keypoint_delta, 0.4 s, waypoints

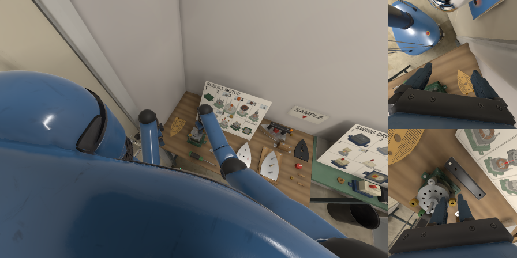R 59 802 399, 0 100 0, 86 0 50, 27. L -208 746 327, 0 100 0, -47 0 88, 94. Base. Camera 903, 0 89 46, 100 0 0

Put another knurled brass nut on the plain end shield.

R507440496501500499499500503 B500500500
